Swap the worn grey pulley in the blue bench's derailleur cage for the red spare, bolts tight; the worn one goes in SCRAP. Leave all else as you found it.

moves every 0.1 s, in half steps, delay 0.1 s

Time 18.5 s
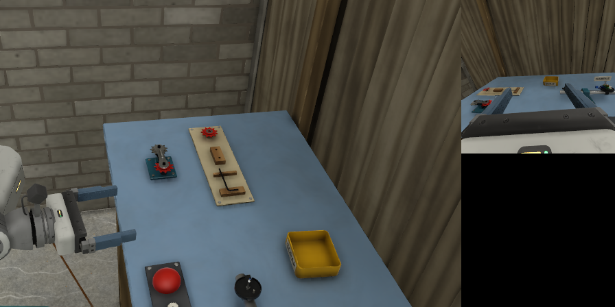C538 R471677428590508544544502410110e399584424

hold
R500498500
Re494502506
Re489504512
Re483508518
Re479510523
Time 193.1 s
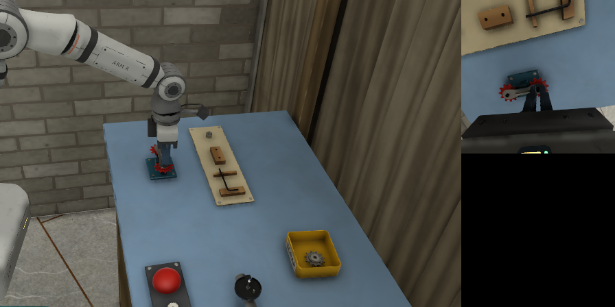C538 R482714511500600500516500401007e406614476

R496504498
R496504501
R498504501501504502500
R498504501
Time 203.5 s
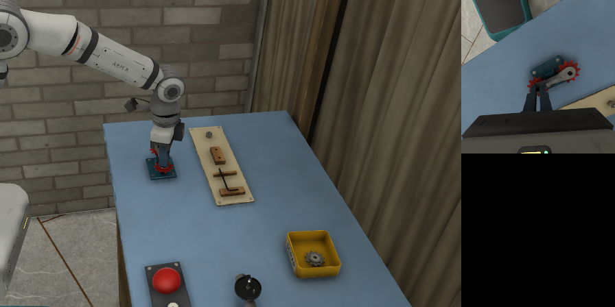C538 R481716511500600499523501597007e406614476

R497502499501624502500
R497502499501624502500
R497502499501624502500
R498502501501624502500
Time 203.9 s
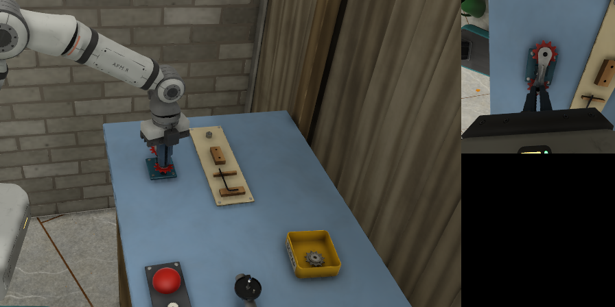C538 R481716511500600500590500543007e406614476

R498502501501624502500
R498502501501614502500
R498502501501574502500
R498500501500530500500
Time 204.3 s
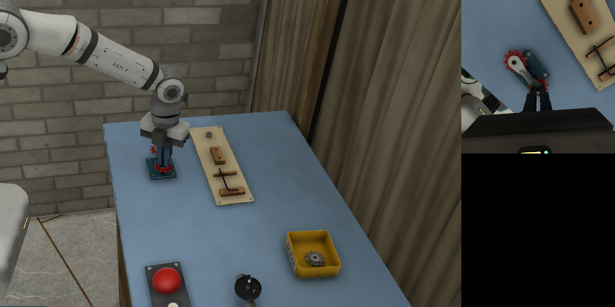C538 R481716511500600500593500463007e406614476

hold
hold
R498498501501498502510
R500494500501494502505
R499490498500472500500
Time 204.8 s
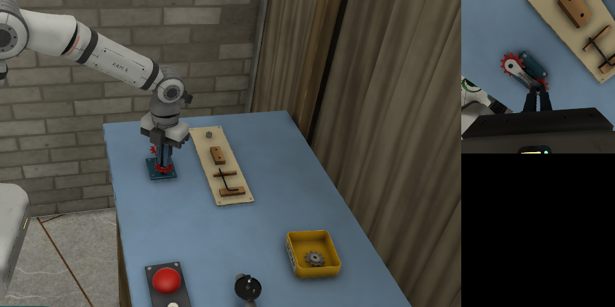C538 R481716511500600500591500458007e406614476

R499490498499444498500
R499496498500412500500
R500500500500390500500
R500500500500380500500
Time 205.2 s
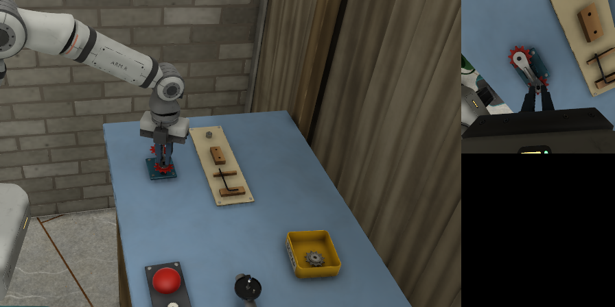C538 R481715510500600500600500493012e406613475

R500500500499376498500
R500500500499376498500
R500500500500376500500
R500498500500376500500
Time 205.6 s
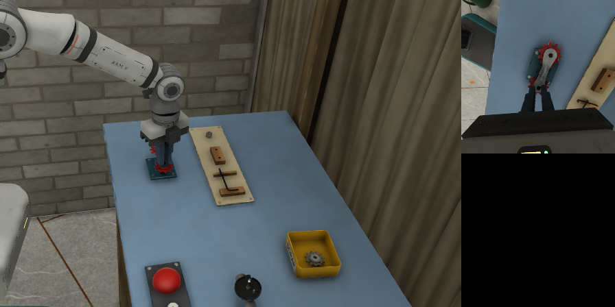C538 R481715510500600500569500572012e406613476

R500500500499376498500
R500500500499376498500
R500500500499376498500
R500500500500376500500
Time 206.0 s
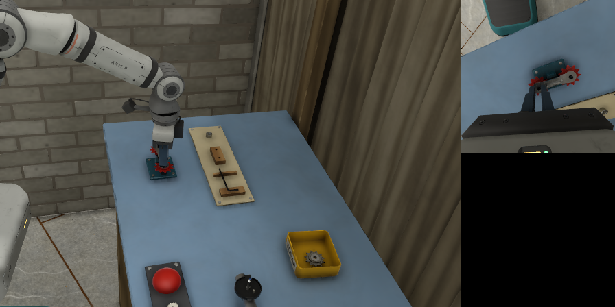C538 R481715510500600500487500599012e406613476

R500498500500376500500
R500498500499376498500
R500500500499376498500
R500500500499376498500
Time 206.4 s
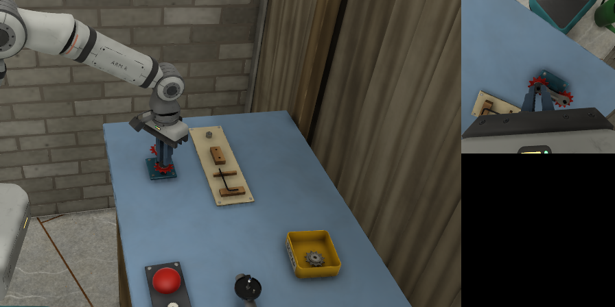C538 R481714510500600500415500553012e405613475

R500500500499376498500
R500500500499376498500
R500500500500376500500
R500500500500378500500
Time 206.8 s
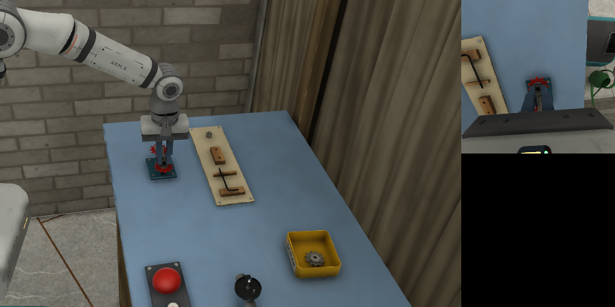C538 R481715510501600500406501467012e405613475

R500500500499378498500
R500500500499376498500
R500502500499380498500
R500506500500406500500
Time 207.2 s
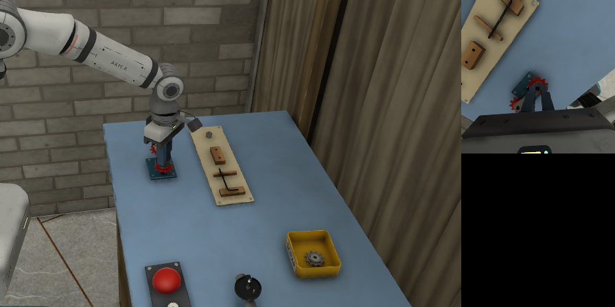C538 R481715511500600500465500406012e406613475

R498506501500436500500
R498506501500468500500
R500504500500488500489
R500502500
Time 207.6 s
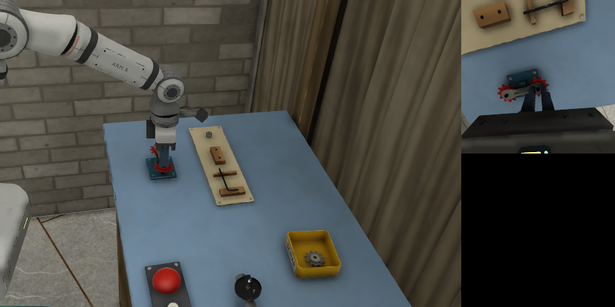C538 R481716511500600500515500401012e406614476

hold
hold
R500500500500508500500
R500500500500550500500
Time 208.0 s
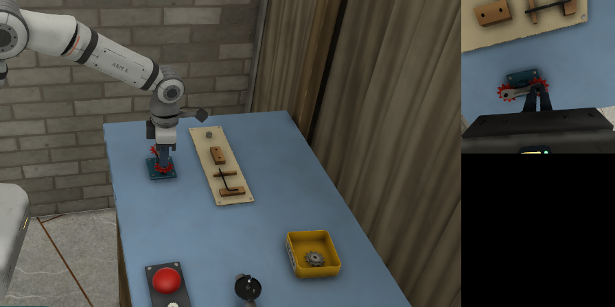C538 R481716511500600500516501401007e406614476

R500500500500594500500
R500500500500618500500
R500500500500622500500
R500500500501624502500
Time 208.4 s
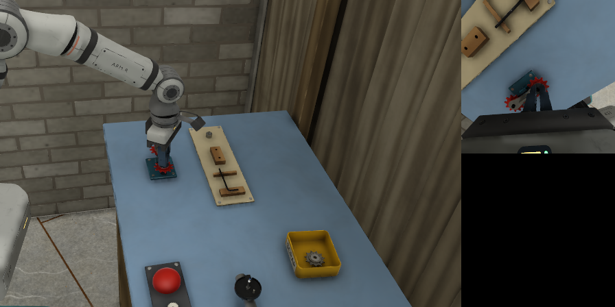C538 R481716511500600500462500408007e406614476

R499500498501624502500
R499500498501624502500
R499500498500622500500
R499500498500622500500
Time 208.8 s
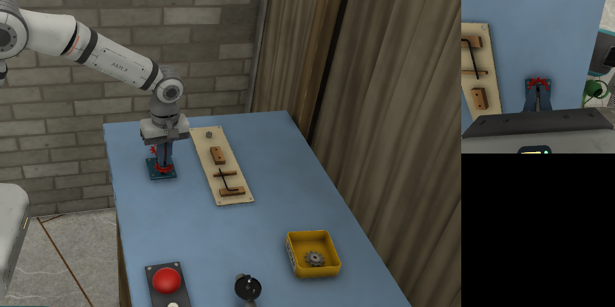C538 R481716511501600501404501471007e406613476

R499500498499624503500
R499500498499624503500
R499500498501624502500
R499500498500624500500
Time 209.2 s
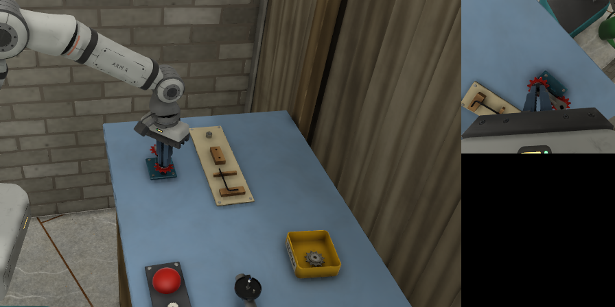C538 R481716511500600500417501556007e406614476

R499502498501624502500
R497502499501622502500
R497502499501622502500
R497502499501624502500
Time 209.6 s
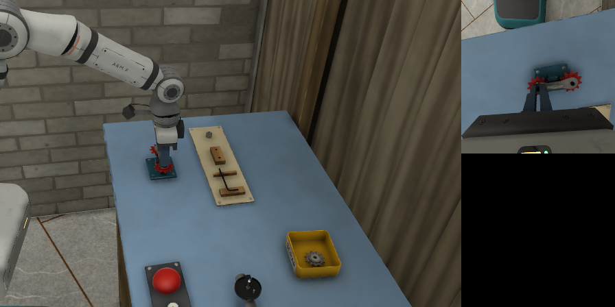C538 R481716511500600500491500600007e406614476

R497502499501624502500
R497502499501624502500
R497502499501622502500
R497502499501624502500
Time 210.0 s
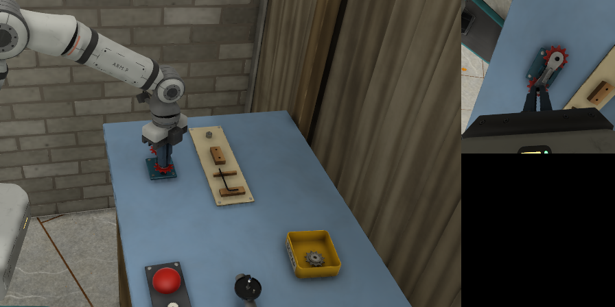C538 R481716511500600500571500570007e406614476

R498502501501624502500
R498502501501624502500
R498502501501614502500
R498502501501574502500
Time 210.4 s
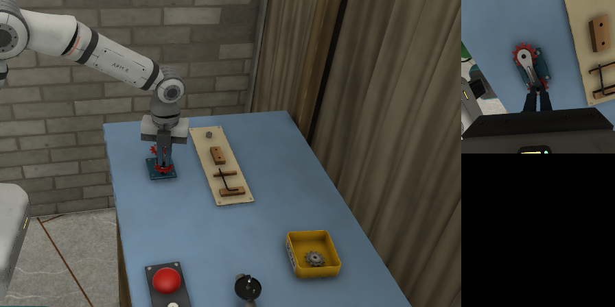C538 R481716511500600500599500489007e406614476

R498502501500530500500
hold
hold
R498498501501498502510
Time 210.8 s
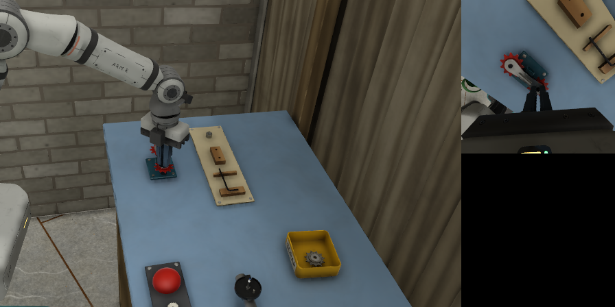C538 R481716511500600500590500457007e406614476

R500494500501494502505
R500490500500472500500
R499490498500444500500
R499494498500412500500
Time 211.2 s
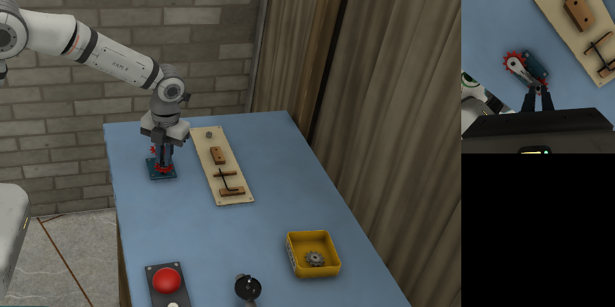C538 R481715511500600500595500470012e406614476

R499498498500388500500
R500500500499378498500
R500500500499376498500
R500500500500376500500
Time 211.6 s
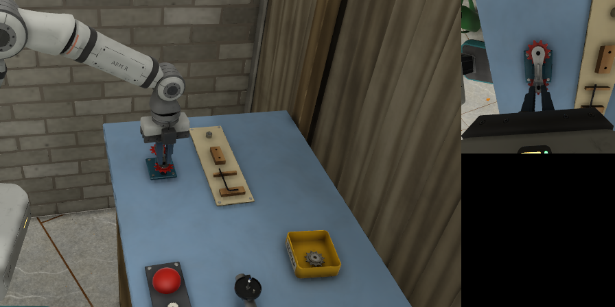C538 R481715510500600500589500546012e406613476

R500500500500376500500
R500500500500376500500
R500500500499376498500
R500498500499376498500
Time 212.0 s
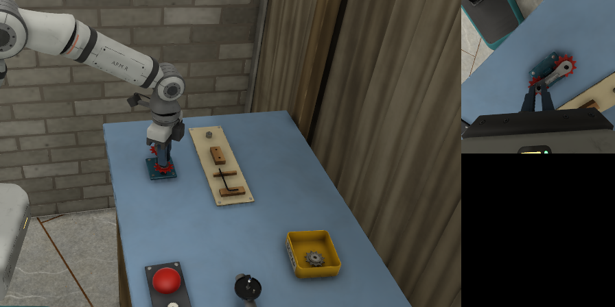C538 R481715510500600500520500598012e406613476

R500500500500376500500
R500500500500378500500
R500500500499378498500
R500498500499376498500
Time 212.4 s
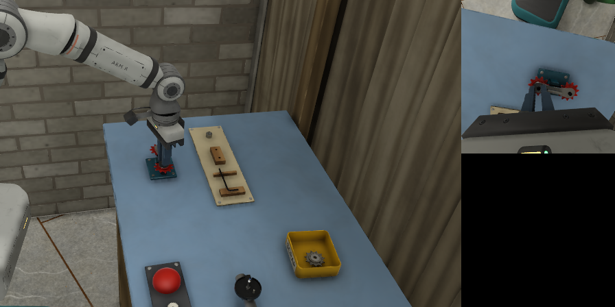C538 R481715510500600500437500578012e406613476

R500500500499376498500
R500500500500376500500
R500500500500376500500
R500500500499376498500
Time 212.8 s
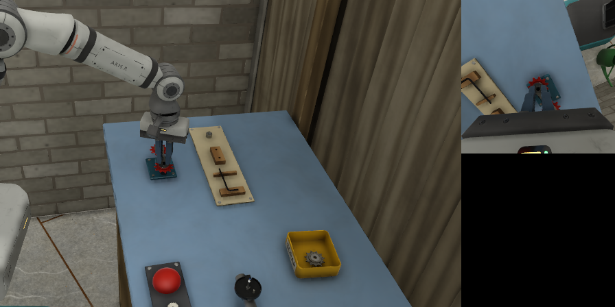C538 R481715510500600500400500500012e405613475

R500500500499376498500
R500498500499376498500
R500500500500376500500
R500502500500376500500
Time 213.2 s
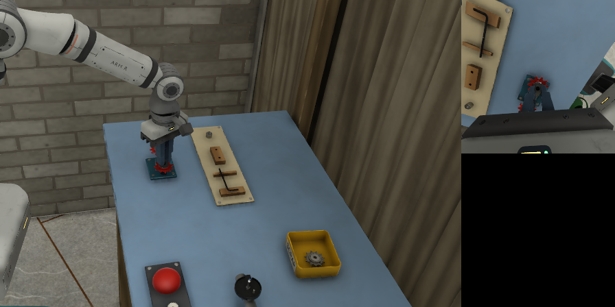C538 R481715510500600500437501423012e406613475

R498502501500382500500
R498504501499406498500
R498508501499436498500
R500508500500466500500
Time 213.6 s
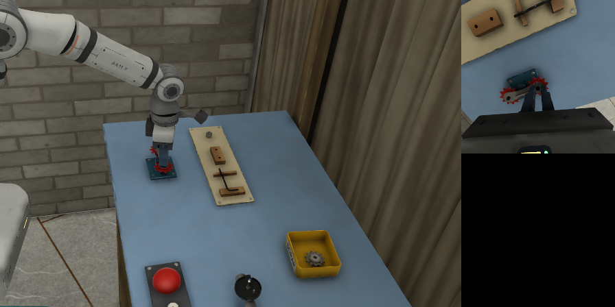C538 R481715511500600500507500400012e406613476

R500504500500488500489
R500502500
hold
R500500500
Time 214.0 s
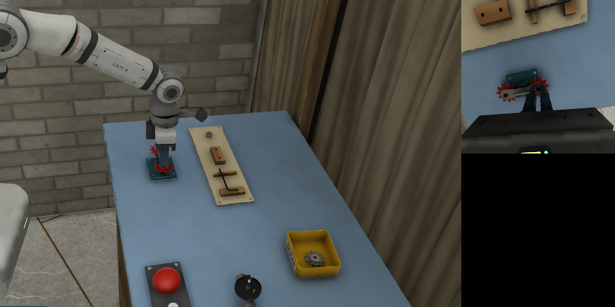C538 R481716511500600500516500401007e406614476

R500500500501510502500
R500500500501550502500
R500500500500594500500
R500500500500618500500
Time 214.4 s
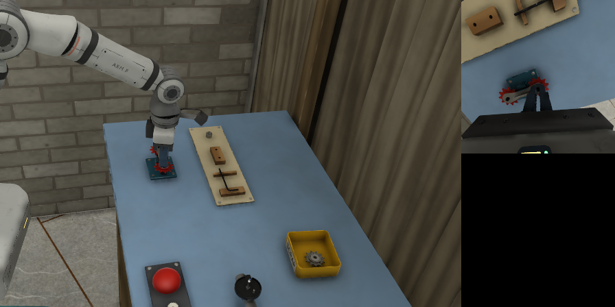C538 R481716511500600500493500400007e406614476

R500500500500622500500
R502500499500622500500
R501500497500622500500
R501500497501624502500
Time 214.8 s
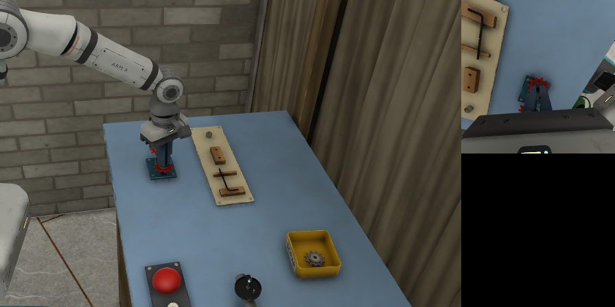C538 R481716511500600500419501441007e406614476

R499500498501624502500
R499502498500624500500
R499502498498624501500
R499502498499624503500
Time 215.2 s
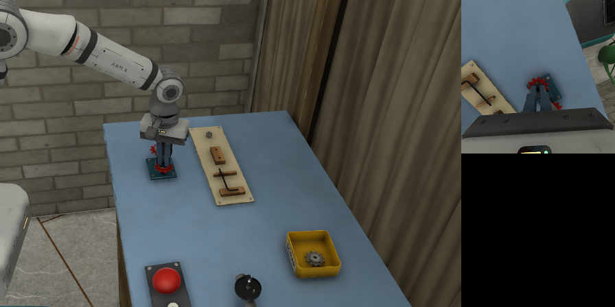C538 R481716511501600500403501526007e406613476

R498502497501622502500
R498502497501622502500
R496502498501624502500
R496502498499624503500
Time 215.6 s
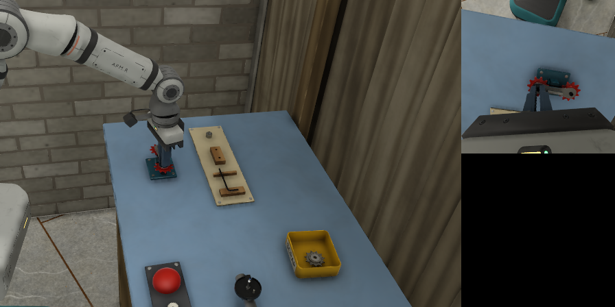C538 R481716511501600500458500591007e406614476

R497502499499624503500
R497502499501624502500
R497502499501624502500
R497502499501622502500
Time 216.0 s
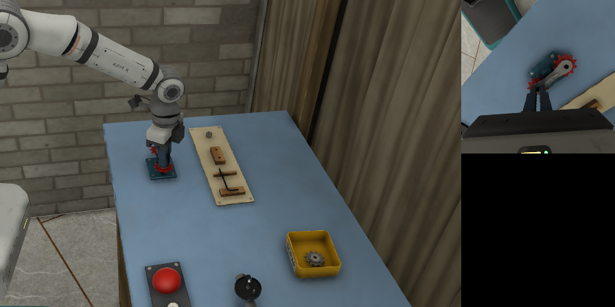C538 R481716511501600499545500590007e406614476

R497502499501622502500
R497502499501624502500
R498502501501624502500
R498502501501624502500
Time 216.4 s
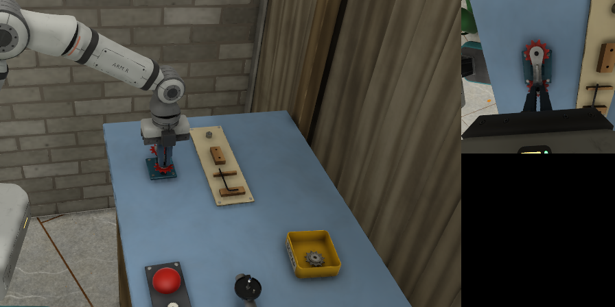C538 R481716511500600500597500523007e407614476

R498502501501616502500
R498502501501574502500
R498502501500530500500
hold
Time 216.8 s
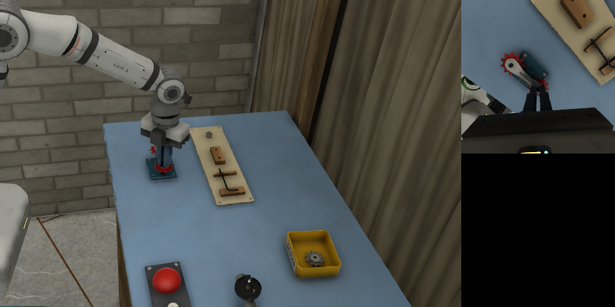C538 R481716511499600500591501458007e407614476

hold
R498496501500498500510
R500492500500494500505
R500488500500470500500
